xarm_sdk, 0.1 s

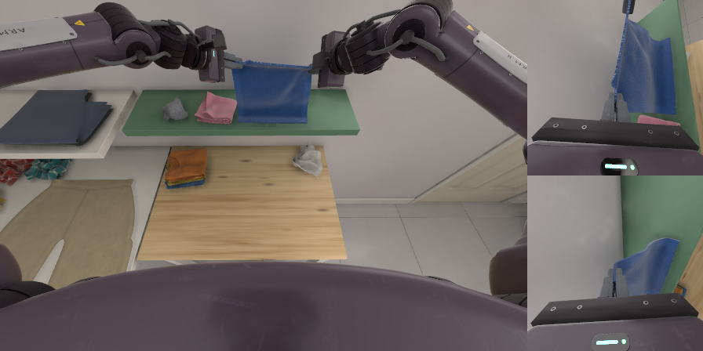R 673 -142 529, 76 25 -60, -62 0 -78, 3. L 687 74 538, 64 -58 -51, -62 0 -78, 3. Base. Head 0 58. Camera 127 0 837, 53 0 -85, 0 -100 0
right.set_servo_cartesian([673.1, -142.5, 528.7, -127.7, 9.3, -78.6])
right.set_gripper_position(23)
left.set_servo_cartesian([686.5, 73.6, 537.6, -122.8, -21.0, -119.6])
left.set_gripper_position(22)
base.move(0.0, 0.0, 0.0)
head.move(-0.1, 58.0)

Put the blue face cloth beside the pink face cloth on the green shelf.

right.set_servo_cartesian([691.1, -143.3, 510.4, -128.0, 9.3, -78.6])
right.set_gripper_position(0)
left.set_servo_cartesian([705.4, 74.2, 517.6, -123.1, -21.1, -119.0])
left.set_gripper_position(3)
base.move(0.0, -0.2, 0.0)
